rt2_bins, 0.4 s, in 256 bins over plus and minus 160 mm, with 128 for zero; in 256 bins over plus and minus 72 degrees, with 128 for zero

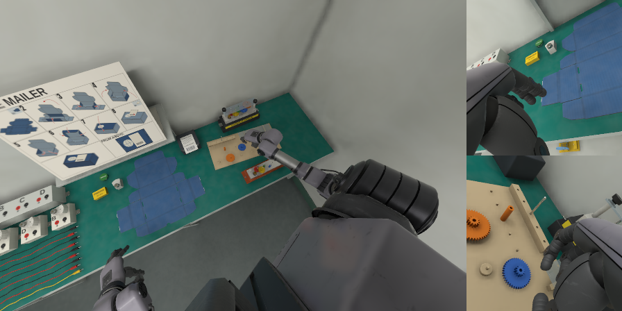R 397 -406 881, 3 -7 -100, 99 13 2, 16, tips 15 25 109, 23 68 110, 5 44 74, -11 40 66, -27 38 60. L 381 347 1005, 0 0 -100, -100 0 0, 96, tips 15 12 123, 26 -105 124, 5 -106 125, -16 -106 122, -40 -102 103. Base. Camera 197 -42 1729, 24 -27 -93, -74 -67 0

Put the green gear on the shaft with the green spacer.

0 101 117 135 122 129 176 213 128 128 128 128 128 128 128 128 128 128 128 128 128 128 128 128 128 128 128 128 128 0 128 128 128 128 128 128 128 128 128 128 128 128 128 128 128 128 128 128
